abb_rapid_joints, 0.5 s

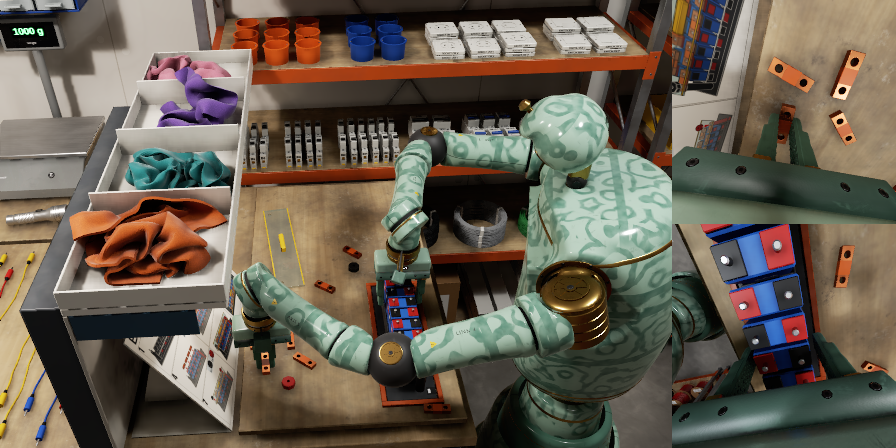R joints 102 0 -90 95 -124 110 132, 400 76 97, 0 0 -100, 95 30 0, 72. L joints 83 26 -59 54 105 -122 -3, 643 268 42, 1 0 -100, -93 -38 0, 15. Torso joints 275. Base. Camera 266 1084 1077, 21 -77 -61, -97 -25 -2
T_ROB_R: MoveAbsJ [101.9,0.3,-89.7,95.4,-123.8,109.6,132.3], vmax, fine, tool0;
T_ROB_R: g_MoveTo 71.8;
T_ROB_L: MoveAbsJ [82.7,25.6,-59.3,54.4,105.5,-121.7,-3.4], vmax, fine, tool0;
T_ROB_L: g_MoveTo 15.1;
Set_torso [275.4];
Set_base [0.0,0.0,0.0];

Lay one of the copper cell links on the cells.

T_ROB_R: MoveAbsJ [106.4,2.3,-86.9,96.9,-120.7,112.9,130.4], vmax, fine, tool0;
T_ROB_L: MoveAbsJ [88.1,34.3,-67.7,86.5,127.4,-132.5,28.0], vmax, fine, tool0;
T_ROB_L: g_MoveTo 8.3;
Set_base [0.1,0.1,0.0];
